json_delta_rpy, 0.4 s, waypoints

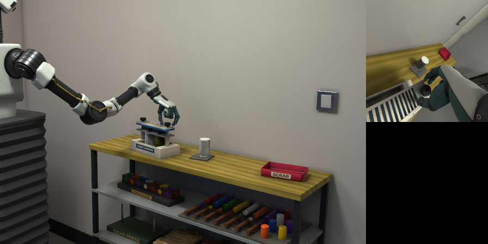R 540 -515 168, 0 0 -100, 30 -95 0, 43, tips 15 18 124, 24 75 126, 6 75 125, -10 40 66, -21 39 60. Base. Camera -1229 -1590 567, 86 48 -19, 49 -87 2

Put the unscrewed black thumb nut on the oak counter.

{"arm": {"position": {"x": -3.8, "y": -0.3, "z": 0.5}, "rotation": {"roll": -0.2, "pitch": -0.1, "yaw": -0.4}, "grip": 0.43, "thumb": {"thumb_x": 0.1, "thumb_y": 0.0, "thumb_z": 0.1}, "index": {"index_x": 0.1, "index_y": 1.2, "index_z": -0.1}, "middle": {"middle_x": 0.0, "middle_y": 0.1, "middle_z": 0.0}, "ring": {"ring_x": -0.1, "ring_y": 0.0, "ring_z": -0.1}, "little": {"little_x": 0.4, "little_y": 0.1, "little_z": -0.4}}, "base": {"forward": 0.2, "left": -0.1, "turn_left": 0.0}}
